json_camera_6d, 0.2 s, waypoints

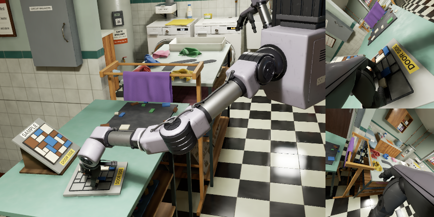R 463 -436 1924, 7 92 39, -61 -27 74, 96, tips 15 -12 123, 26 105 124, 5 106 125, -16 106 122, -40 102 103. L -265 283 1335, -14 91 39, 13 41 -90, 9, tips 15 -28 108, 22 -58 110, 5 -45 63, -12 -43 56, -28 -39 51. Base. Camera 783, -7 -92 -39
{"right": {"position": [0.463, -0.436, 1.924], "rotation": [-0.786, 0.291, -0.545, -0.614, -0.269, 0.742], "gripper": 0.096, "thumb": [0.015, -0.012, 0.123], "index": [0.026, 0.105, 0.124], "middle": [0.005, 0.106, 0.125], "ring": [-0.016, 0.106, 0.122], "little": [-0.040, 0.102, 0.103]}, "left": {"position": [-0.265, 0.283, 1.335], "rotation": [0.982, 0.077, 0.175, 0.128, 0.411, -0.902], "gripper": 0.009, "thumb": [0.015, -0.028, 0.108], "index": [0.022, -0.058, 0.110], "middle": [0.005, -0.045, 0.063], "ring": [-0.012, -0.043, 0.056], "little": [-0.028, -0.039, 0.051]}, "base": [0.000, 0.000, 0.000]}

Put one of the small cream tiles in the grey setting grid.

{"right": {"position": [0.463, -0.436, 1.924], "rotation": [-0.786, 0.291, -0.545, -0.614, -0.269, 0.742], "gripper": 0.096, "thumb": [0.015, -0.012, 0.123], "index": [0.026, 0.105, 0.124], "middle": [0.005, 0.106, 0.125], "ring": [-0.016, 0.106, 0.122], "little": [-0.040, 0.102, 0.103]}, "left": {"position": [-0.265, 0.283, 1.334], "rotation": [0.980, 0.085, 0.178, 0.128, 0.413, -0.902], "gripper": 0.000, "thumb": [0.016, -0.032, 0.107], "index": [0.022, -0.054, 0.108], "middle": [0.005, -0.045, 0.063], "ring": [-0.012, -0.043, 0.056], "little": [-0.027, -0.040, 0.051]}, "base": [0.000, 0.000, 0.000]}
